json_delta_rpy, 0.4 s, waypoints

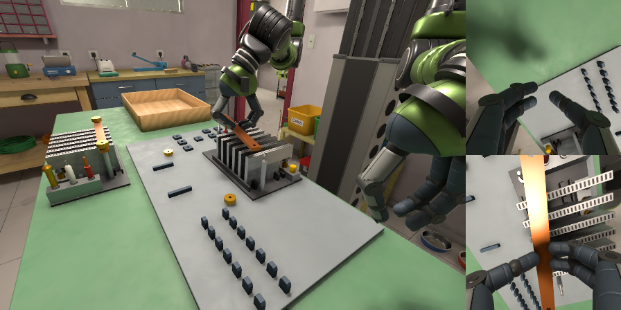R 514 48 144, 0 0 -100, -98 21 0, 12, tips 0 -14 128, 12 15 131, -12 15 131. L 524 418 165, 0 0 -100, 84 -55 0, 16, tips 0 17 146, 12 -17 147, -12 -16 147. Base. Camera 804 479 348, -48 -74 -47, -85 53 2

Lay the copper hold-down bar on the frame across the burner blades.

{"right": {"position": {"x": -4.1, "y": 6.0, "z": -3.8}, "rotation": {"roll": -0.3, "pitch": -2.1, "yaw": 12.5}, "grip": 0.00, "thumb": {"thumb_x": 0.0, "thumb_y": 12.9, "thumb_z": -8.9}, "index": {"index_x": 0.0, "index_y": -10.1, "index_z": -5.4}, "middle": {"middle_x": 0.0, "middle_y": -10.1, "middle_z": -5.5}}, "left": {"position": {"x": 0.4, "y": 0.0, "z": -0.1}, "thumb": {"thumb_x": 0.0, "thumb_y": 0.1, "thumb_z": 0.0}, "index": {"index_x": 0.0, "index_y": -0.1, "index_z": 0.0}, "middle": {"middle_x": 0.0, "middle_y": 0.5, "middle_z": -0.3}}}
